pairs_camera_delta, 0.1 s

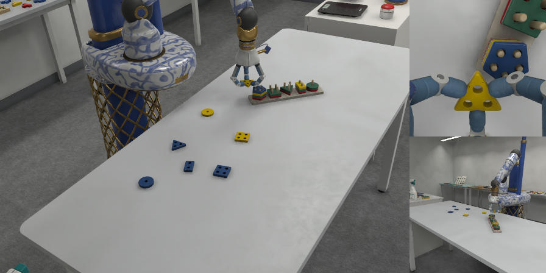R 159 -194 1607, 6 82 57, 1 57 -82, 27, tips 0 -21 131, 19 10 131, -19 10 131. Base. Camera 833, -7 -82 -57

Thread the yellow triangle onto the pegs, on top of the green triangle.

position x=+56 y=-5 z=+2 rotation rx=-0.4 ry=-3.0 rz=-2.7 grip=-15 thumb thumb_x=+0 thumb_y=+6 thumb_z=-3 index index_x=-9 index_y=-5 index_z=-5 middle middle_x=+8 middle_y=-4 middle_z=-5 | base forward=+0 left=+0 turn_left=+0.0
